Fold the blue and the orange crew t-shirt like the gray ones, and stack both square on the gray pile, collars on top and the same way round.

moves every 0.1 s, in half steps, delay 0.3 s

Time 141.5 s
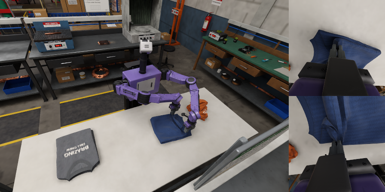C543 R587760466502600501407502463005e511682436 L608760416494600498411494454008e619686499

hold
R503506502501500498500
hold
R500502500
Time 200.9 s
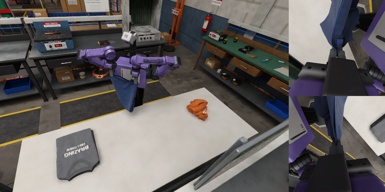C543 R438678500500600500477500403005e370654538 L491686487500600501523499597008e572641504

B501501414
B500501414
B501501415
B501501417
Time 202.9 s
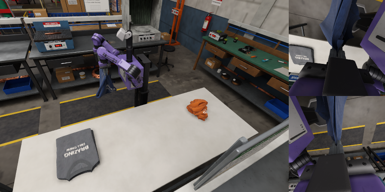C543 R400678562500600500410500455005e386654639 L423686513500600500590500544008e488641461

R492502498 B536500490
B542500488
B548500489
B554499490
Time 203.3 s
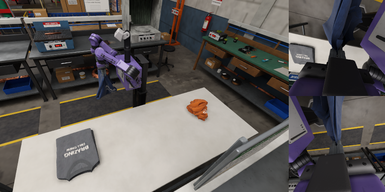C543 R394678557500600500411500454005e377654633 L418686508500600500589500546008e484641457

B559499490
B563498491
B567498493
B571498494
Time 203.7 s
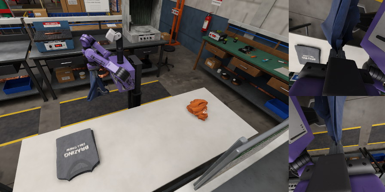C543 R376678549500600500411500454005e360654625 L400686500500600500589500545008e465641448

B573498496
B574498497
B575498498
B576498500
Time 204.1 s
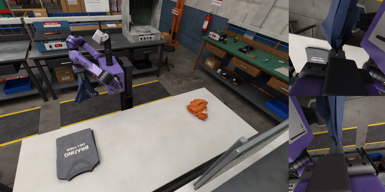C543 R351678537500600500411500455005e336654614 L374686489500600500590500544008e439641436

B575498501
B573499502
B570499503
B567499502
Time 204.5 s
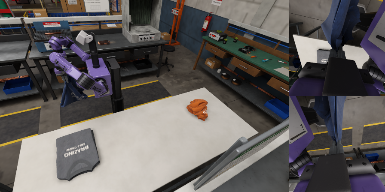C543 R322678525500600500410500456005e308654602 L345686476500600500590500544008e410641423

B563499501
B559499502
B554499502
B548499502
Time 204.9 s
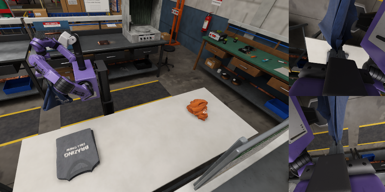C543 R295678512500600500410501456005e282654589 L318687463500600501590499543008e383641411

B542499502
B535499503
B529499503
B521499503
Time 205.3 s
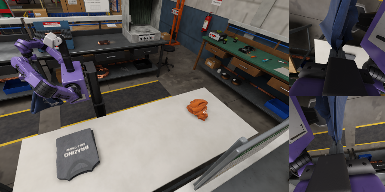C543 R274678503500600500410501456005e261654580 L297687454501600501590499543008e362641401

B514499502
hold
B502499503
B501499508
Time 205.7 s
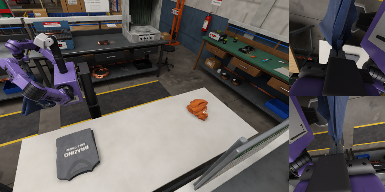C543 R263678497500600500410501456005e249654574 L285687448501600501590499543008e351641396

B502499514
L498500499 B503500522
B505500530
R499500497 B507500537
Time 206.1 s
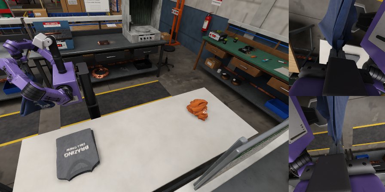C543 R262678496500600500411500455005e247654572 L285686447500600500589500545008e351641395

B508500544
R501500498 B508500551
R501500498 L501500498 B509500558
L503500499500498500500 B510500563
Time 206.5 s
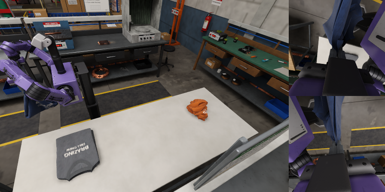C543 R261678488500600500415500448005e240654563 L288686442500600500586500552008e358641395

B511500568
L501500498 B512500573
B513500578
B514501583
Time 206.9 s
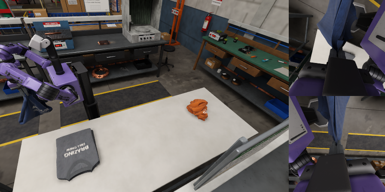C543 R262678471500600500425500434005e227654538 L297686430500600500575500566008e376641397

R501500498500498500500 B514501587
L503498499 B514501589
B515501590
B515501591
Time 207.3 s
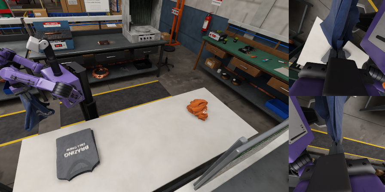C543 R266678454500600500439500421005e220654516 L308687420500600501561499579008e390641402

B515501593
B515501593
B515501592
B515501591
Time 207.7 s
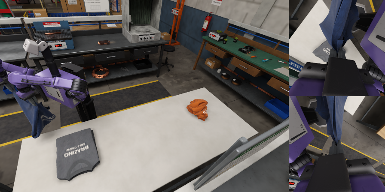C543 R277678433500600500461500408005e216654482 L326686410500600501539500592008e409641413

B515501590
B515501588
B514501585
B513501581
